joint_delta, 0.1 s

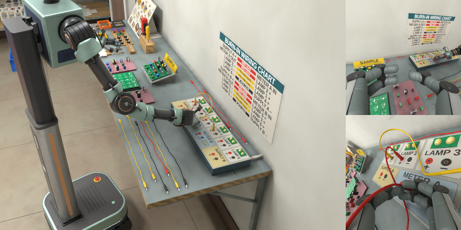R joints 11 27 55 89 -56 40, 561 -343 79, 58 58 -58, 26 -80 -54, 0, tips 0 -7 130, 12 5 131, -12 -3 129. L joints -32 21 139 48 -38 59, 421 149 323, 77 -54 -33, -57 -82 0, 18, tips 0 18 130, 12 -17 130, -12 -17 130. Torso joints 870. Base. Camera -382 -1540 1197, 46 67 -59, 82 -57 0

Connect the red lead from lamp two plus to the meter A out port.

R511495466502499478500t500516488i500485491m500493494 L505491500497490497501t500501499i500500500m500500500 B500500500
